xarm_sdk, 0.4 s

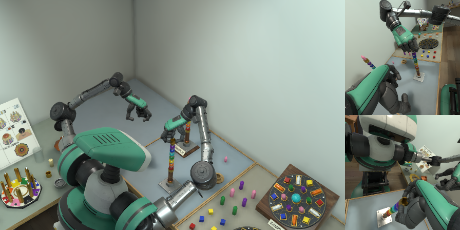R 454 0 1050, -13 -15 -98, -75 66 0, 10, tips 17 28 106, 18 63 107, 6 44 74, -10 40 66, -22 39 59. L 420 198 1066, -23 -22 -95, -69 72 0, 24, tips 16 -19 106, 17 -74 107, 6 -43 74, -10 -40 66, -21 -39 59. Base. Camera -437 -871 2257, 55 54 -64, 72 -69 4
right.set_servo_cartesian([453.9, 0.5, 1050.2, 179.9, -11.2, -131.1])
right.set_gripper_position(91)
right.move_thumb(17.3, 28.3, 106.2)
right.move_index(17.8, 63.3, 107.4)
right.move_middle(5.9, 43.7, 73.6)
right.move_ring(-9.9, 40.1, 65.6)
right.move_little(-21.6, 39.0, 59.1)
left.set_servo_cartesian([420.1, 197.8, 1066.0, -180.0, -18.4, -136.1])
left.set_gripper_position(216)
left.move_thumb(16.5, -19.3, 106.5)
left.move_index(16.6, -74.2, 107.4)
left.move_middle(6.5, -43.2, 73.8)
left.move_ring(-9.7, -40.0, 65.8)
left.move_little(-21.3, -38.9, 59.4)
base.move(0.0, 0.0, 0.0)

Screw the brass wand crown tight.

right.set_servo_cartesian([453.4, 0.0, 1049.5, 180.1, -11.4, -178.2])
right.set_gripper_position(0)
right.move_thumb(18.3, 35.1, 103.8)
right.move_index(18.8, 55.9, 105.2)
right.move_middle(6.5, 43.8, 68.3)
right.move_ring(-9.9, 40.1, 61.1)
right.move_little(-20.5, 40.0, 55.1)
left.set_servo_cartesian([420.3, 197.0, 1066.0, -180.0, -18.3, -136.1])
left.set_gripper_position(215)
left.move_thumb(16.4, -19.4, 106.5)
left.move_index(16.1, -73.9, 107.2)
left.move_middle(6.5, -44.0, 73.2)
left.move_ring(-9.8, -40.6, 64.9)
left.move_little(-21.2, -39.1, 58.9)
base.move(-0.1, 0.0, 0.0)
